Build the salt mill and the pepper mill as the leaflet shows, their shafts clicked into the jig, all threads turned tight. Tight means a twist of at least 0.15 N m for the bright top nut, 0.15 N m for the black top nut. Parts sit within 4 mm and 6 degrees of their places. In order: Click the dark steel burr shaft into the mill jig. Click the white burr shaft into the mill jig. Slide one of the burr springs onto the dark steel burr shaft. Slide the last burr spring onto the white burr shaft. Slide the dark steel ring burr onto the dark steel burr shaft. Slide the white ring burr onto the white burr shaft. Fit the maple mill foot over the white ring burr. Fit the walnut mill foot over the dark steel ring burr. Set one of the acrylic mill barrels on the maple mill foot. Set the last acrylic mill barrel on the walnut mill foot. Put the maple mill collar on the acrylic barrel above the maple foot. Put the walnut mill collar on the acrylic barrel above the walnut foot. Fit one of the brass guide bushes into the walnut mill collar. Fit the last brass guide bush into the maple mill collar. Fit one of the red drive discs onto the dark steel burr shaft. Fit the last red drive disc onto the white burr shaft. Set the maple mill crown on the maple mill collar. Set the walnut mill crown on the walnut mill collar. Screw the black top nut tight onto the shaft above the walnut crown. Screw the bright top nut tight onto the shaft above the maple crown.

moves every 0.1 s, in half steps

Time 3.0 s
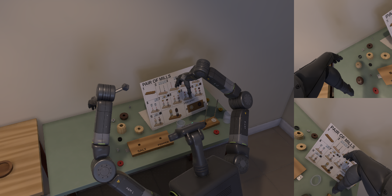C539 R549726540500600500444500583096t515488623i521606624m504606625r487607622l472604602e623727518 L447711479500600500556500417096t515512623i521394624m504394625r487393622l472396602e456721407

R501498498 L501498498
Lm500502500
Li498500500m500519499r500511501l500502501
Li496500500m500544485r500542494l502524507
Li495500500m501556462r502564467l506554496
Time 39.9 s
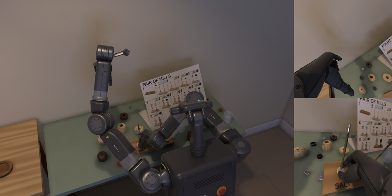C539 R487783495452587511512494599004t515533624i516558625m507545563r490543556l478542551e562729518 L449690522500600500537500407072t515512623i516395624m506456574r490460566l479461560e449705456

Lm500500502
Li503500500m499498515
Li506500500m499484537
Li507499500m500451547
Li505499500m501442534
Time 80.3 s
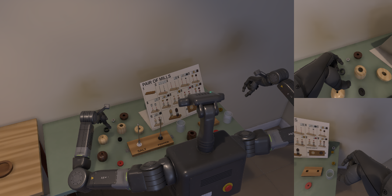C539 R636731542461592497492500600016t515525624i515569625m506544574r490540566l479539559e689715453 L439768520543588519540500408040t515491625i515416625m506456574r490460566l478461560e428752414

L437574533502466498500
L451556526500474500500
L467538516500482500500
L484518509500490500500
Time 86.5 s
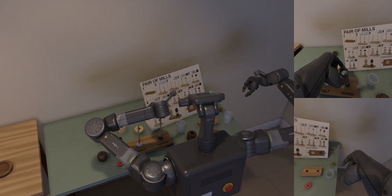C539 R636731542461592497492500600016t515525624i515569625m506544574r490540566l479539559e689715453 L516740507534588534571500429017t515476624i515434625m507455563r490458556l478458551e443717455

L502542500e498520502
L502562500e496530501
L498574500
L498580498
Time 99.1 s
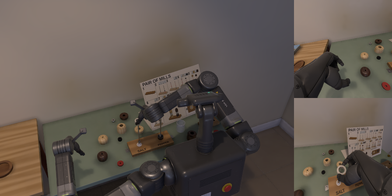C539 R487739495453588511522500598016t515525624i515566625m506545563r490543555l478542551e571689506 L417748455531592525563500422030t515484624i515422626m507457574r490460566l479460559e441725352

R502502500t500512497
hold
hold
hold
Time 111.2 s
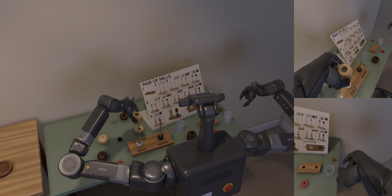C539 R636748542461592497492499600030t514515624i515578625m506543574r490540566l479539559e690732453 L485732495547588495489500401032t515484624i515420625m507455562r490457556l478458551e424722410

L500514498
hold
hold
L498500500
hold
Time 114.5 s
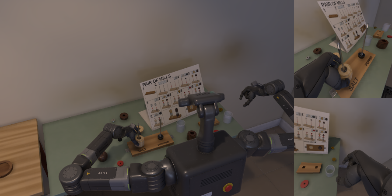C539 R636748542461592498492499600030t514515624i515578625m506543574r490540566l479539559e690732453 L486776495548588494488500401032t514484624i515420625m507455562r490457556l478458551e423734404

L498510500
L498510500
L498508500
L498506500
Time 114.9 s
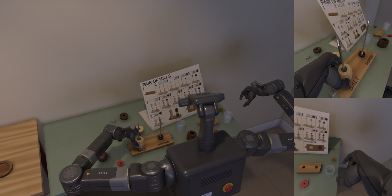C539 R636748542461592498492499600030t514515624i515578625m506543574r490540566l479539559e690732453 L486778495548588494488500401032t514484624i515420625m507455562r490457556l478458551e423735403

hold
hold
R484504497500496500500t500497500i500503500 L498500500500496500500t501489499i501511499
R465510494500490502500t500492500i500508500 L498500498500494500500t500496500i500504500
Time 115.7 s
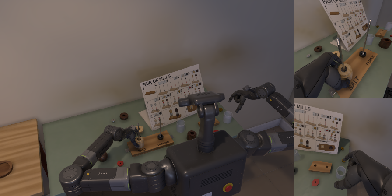C539 R620753538460591491478499597054t514500625i515594626m506543574r490540566l479539559e690732457 L485778495548588496491500400035t514486624i515418625m507455562r490457556l478458551e423735403

R387542461497468504500e492490543 L480466500t500507500i500495500m500501502r500501501l500501501
R388540457497468504500 L470452499500502500500t500509500i500493500m500501505r500501502l501503503
R389540453499468506500 L455444490500496500500t501508500i500495500m500501506r500502506l501502505
R389542451499468506500 L441442477500490502500m500500506r500501504l500501503
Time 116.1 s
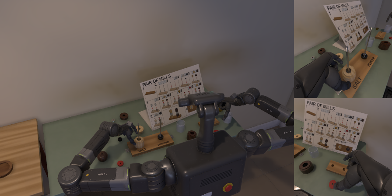C539 R599761530461590482458500591056t514498624i515595625m506543574r490540566l479539559e688729466 L480770494548588496491500400045t514494624i515411625m507456567r490458558l479460553e423733400

R389542451499466506500 L424444458499480504500m500500506r500502506l500499504
R389540451497466504500 L414446446499472504500m500500505r500501505l500501504
R391538452497468504500 L408454436499466504500m500501504l501501504
R398534457497472504500 L406462436499466504500
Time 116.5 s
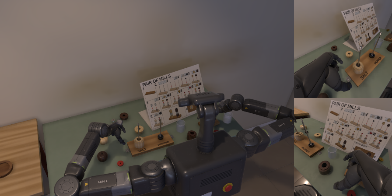C539 R578769520464589472439500579056t514498624i515595625m506543574r490540566l479539559e682727481 L465760486546589503507500400047t515496624i515411625m507456573r490460565l478461558e425728384

R421526467497478504500 L402466433499464504500r500500501
R447516478498484502500 L402470435499464504500
R474508489500492502500 L402474433499464504500e537490417
R491502496e492494509 L404476434497464506500e538496428
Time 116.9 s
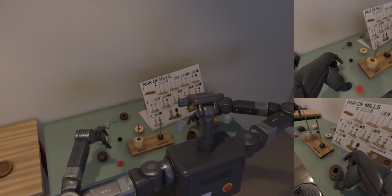C539 R566773515466588466430500571056t514498624i515595625m506543574r490540566l479539559e675728492 L446755473541590514531500405047t515496624i515411625m507457574r490460566l479461559e432725366

L404478434497464506500e536500437
L402476433497464506500
L406478436497466504500
L413478443497468504500
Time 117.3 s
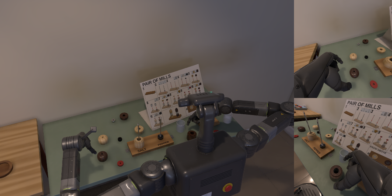C539 R566774515466588467430500571056t514498624i515595625m506543574r490540566l479539559e675727492 L427751461535591521552500415047t515496624i515411625m507457574r490460566l479461559e439724355

L431482457497474504500
L454488471498484502500
L480492486498492502500
L492496497
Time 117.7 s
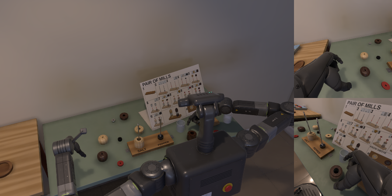C539 R566773515466588467430500571056t514498624i515595625m506543574r490540566l479539559e675727492 L417748454531592524563500422047t515496624i515411625m507457574r490460566l479461559e441724351

hold
L502500502500500500500
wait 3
R502500502 L502498502
L501498504
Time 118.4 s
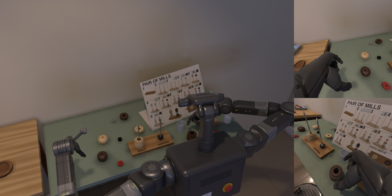C539 R566774515466588467430500571056t514498624i515595625m506543574r490540566l479539559e675727492 L417748454530592524563500422047t515496624i515411625m507457574r490460566l479461559e441724351

hold
hold
hold
R496510497t501502500i501498500
R493524493t501504500i501495500
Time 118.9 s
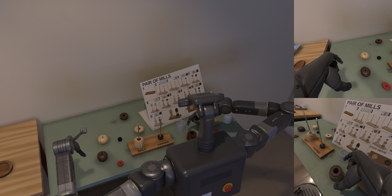C539 R566774515466588467430500571056t515498624i515595625m506543574r490540566l479539559e675727492 L417748455530592524563500422047t515496624i515411625m507457574r490460566l479461559e441724352

R488538486t500504500i500495500
R487542483t500504500i500495500
R486536485t500504500i500495500
R492526490t500504500i500495500 L502498500
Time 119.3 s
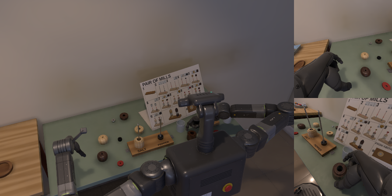C539 R563781512466588466430500571048t515503624i515588625m506543574r490540566l479539559e674729494 L417748455530592524563500422047t515496624i515411625m507457574r490460566l479461559e441724352

Rt500504500i500495500
R500504500t500504500i500495500
Rt500504500i500495500
Rt500504500i500495500
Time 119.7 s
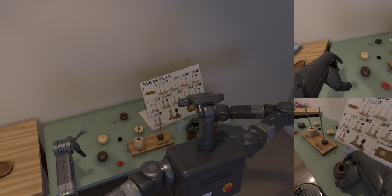C539 R563783512466588467430500571040t515508624i515582625m506543574r490540566l479539559e673729495 L417748455530592524563500422047t515496624i515411625m507457574r490460566l479461559e441724352

Rt500504500i500495500
Rt500504500i500495500
Rt500504500i500495500
Rt500501500i500498500
Rt500507500i500493499m500500499r500500498l500500499
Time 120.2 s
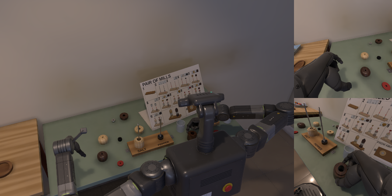C539 R563783512466588467430500571035t515511625i515577626m506543574r490540566l479539559e673729495 L417748455530592524563500422047t515496624i515411625m507457574r490460566l479461559e441724352

Rt501512499i501488498m500500497r500500497l501500497
Rt501515498i501486497
R500496500t501516498i502485497m500500497r500500497
R500488500m500500497r500500497l500500498
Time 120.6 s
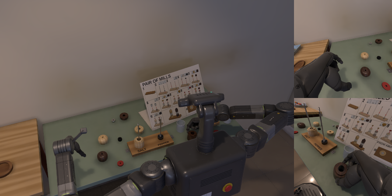C539 R563783512466588467430500571033t515512624i515576625m506543570r490540563l479539556e673729495 L417748455530592524563500422047t515496624i515411625m507457574r490460566l479461559e441724352

R498472502i502485498m500500497l500500498
R493454505500498500500m500500497r500500497l500500498
R478436508m500500497r500500497l501501498
R461422511500496500500
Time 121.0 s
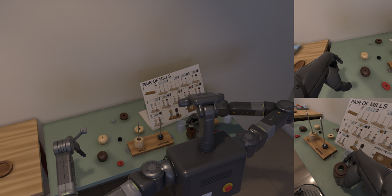C539 R560774512466588466429500571033t515512624i515576625m506543567r491540559l479540554e672727496 L417748455530592524563500422047t515496624i515411625m507457574r490460566l479461559e441724352

R445412512500494500500m500500497r500501497l500501498e452466550
R435408511500492500500e441458556
R431406508500492500500e433452555
R430404504500492500500m500501498r499501499l500501499e432450551
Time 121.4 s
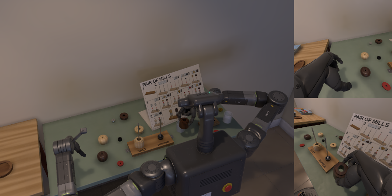C539 R548756514468588465426500567033t515512624i515576625m506543564r491541557l479541552e662720506 L417748455530592524563500422047t515496624i515411625m507457574r490460566l479461559e441724352

R429404497500492500500
R426408491500492500500 L502500500
R423410486500490502500m500501500r500502499
R420418481500488502500
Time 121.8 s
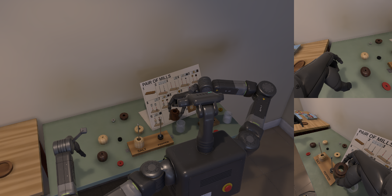C539 R534739512470588463422500562033t515512624i515576625m506545563r490542556l478542551e648711514 L417748455530592524563500422047t515496624i515411625m507457574r490460566l479461559e441724352

R418434479500488502500
R414452480500488500500e412460525
R428476485500490500500
R451502491
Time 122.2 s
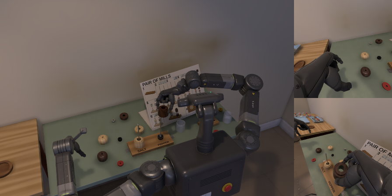C539 R518731508474588461417500556033t515512624i515576625m506545563r490543556l478542551e631703519 L417748455530592524563500422047t515496624i515411625m507457574r490460566l479461559e441724352

R476516498500498502500
R494518501
R502510500
hold
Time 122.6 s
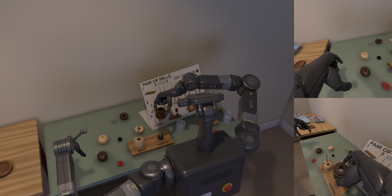C539 R516734508473588460417500556033t515512624i515576625m506545563r490543556l478542551e628704520 L417748455530592524563500422047t515496624i515411625m507457574r490460566l479461559e441724352

R502502498
R502500500
hold
hold
R502498500
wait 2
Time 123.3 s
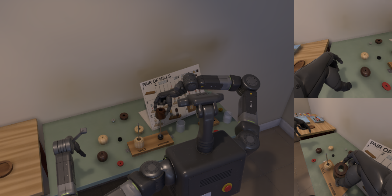C539 R516735508473588461417500556033t515512624i515576625m506545563r490543556l478542551e628705520 L417748455530592524563500422047t515496624i515411625m507457574r490460566l479461559e441724352

hold
R502498498
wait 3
R504504499
R504514499
R506540499
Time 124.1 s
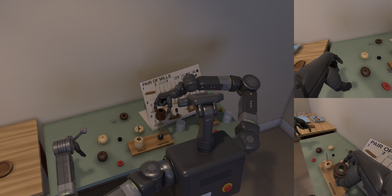C539 R516737508473588461417500556033t515512624i515576625m506545563r490543556l478542551e628705520 L417748455530592524563500422047t515496624i515411625m507457574r490460566l479461559e441724352

R506564501
R504586501
R502594500e501538508
R502600500e499538508
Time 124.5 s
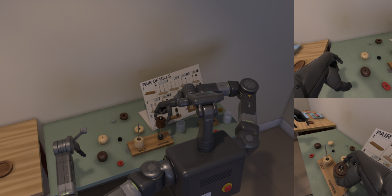C539 R517753508473588460417500556033t515512624i515576625m506545563r490543556l478542551e629712522 L417748455530592524563500422047t515496624i515411625m507457574r490460566l479461559e441724352

R502598500
R504592501
R504580501
R502554500
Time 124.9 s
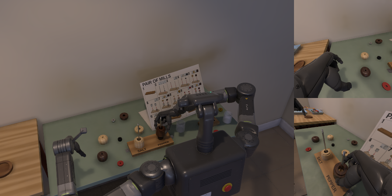C539 R517770508473588460417500556033t515512624i515576625m506545563r490543556l478542551e629720523 L417748455530592524563500422047t515496624i515411625m507457574r490460566l479461559e441724352

R502530500
R502512500
R502504500
hold
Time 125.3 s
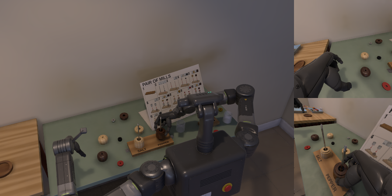C539 R517773508473588461417500556033t515512624i515576625m506545563r490543556l478542551e629722524 L417748455530592524563500422047t515496624i515411625m507457574r490460566l479461559e441724352

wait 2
R502500498
hold
R502504498
R502508500
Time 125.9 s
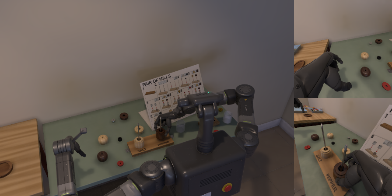C539 R517773508473588460417500556033t515512624i515576625m506545563r490543556l478542551e629723524 L417748455530592524563500422047t515496624i515411625m507457574r490460566l479461559e441724352

R502510500
R502510500
R502498500
hold
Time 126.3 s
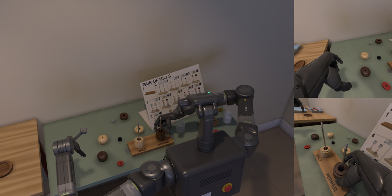C539 R517774508473588461417499556033t515512624i516576626m506545563r490543556l478542551e629724524 L417748455530592524563500422047t515496624i515411625m507457574r490460566l479461559e441724352

hold
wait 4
R502496500
hold
hold
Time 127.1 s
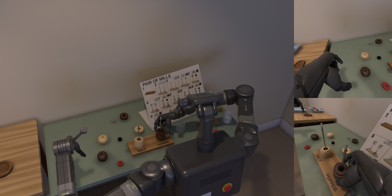C539 R517774508473588460417500556033t515512624i516576626m506545563r490543556l478542551e628723524 L417748455530592524563500422047t515496624i515411625m507457574r490460566l479461559e441724352

R502500502
R502504502
R502508500
R502510500
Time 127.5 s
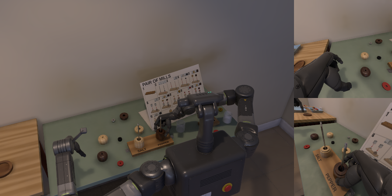C539 R517775508473588461417500556033t515512624i516576626m506545563r490543556l478542551e628724524 L417748455530592524563500422047t515496624i515411625m507457574r490460566l479461559e441724352

R502510500
R502510500
R502510498
R502508500
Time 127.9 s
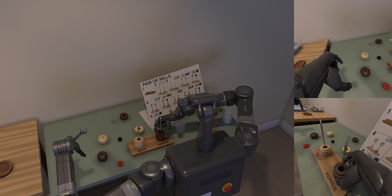C539 R517777508473588461417500556033t515512624i516576626m506545563r490543556l478542551e628725524 L417748455530592524563500422047t515496624i515411625m507457574r490460566l479461559e441724352

R502506500
hold
hold
hold
R502498498500502500500t502512499i501488498
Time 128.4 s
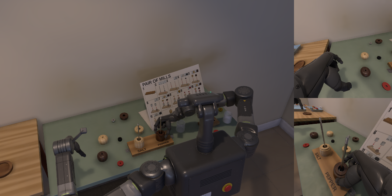C539 R517778508473588460417500556033t515512624i516576626m506545563r490543556l478542551e628726524 L417748455530592524563500422047t515496624i515411625m507457574r490460566l479461559e441724352

R502498498500506500500t500504500i500496500
Rt500499500i500501500
R502496502t499499500i500501500
R505490505t500498500i501502500
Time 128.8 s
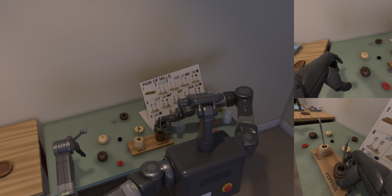C539 R517778508472588461419500558036t515511624i515578626m506545563r490543556l478542551e628726524 L417748455530592524563500422047t515496624i515411625m507457574r490460566l479461559e441724352

R508478510500498500500t500498500i500502500
R515462517t500495500i500507500m500499502r500499501l500499501
R524448527500498500500t500490500i500512500m500499505r500500503l500498504
R546446539502502498500t500490500i500513500m500498507r500499504l500499503
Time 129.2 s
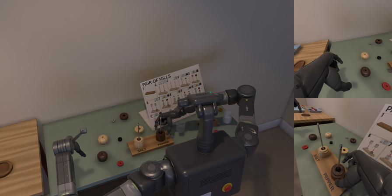C539 R519772511473588461418500557044t515506625i516585626m506544565r490542557l478541552e631723523 L417748455530592524563500422047t515496624i515411625m507457574r490460566l479461559e441724352

R567454547505506497500t500494500m500499507r500497504l501498504
R590474555507512495500m500500506r500498506l501499504e577484467
R601492559507516493500l501499504e584492461
R606506564507520493500t500501500r500500504e588502455
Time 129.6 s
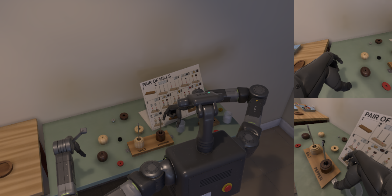C539 R534766521473590466422500563054t515500625i516593626m506543573r490540564l479539558e645719517 L417748455530592524563500422047t515496624i515411625m507457574r490460566l479461559e441724352

R601512559505518495500m500500501l500500502e575506455
R581512547505514495500e560506462
R553508532503510496500r500500501e535506476
R527504517
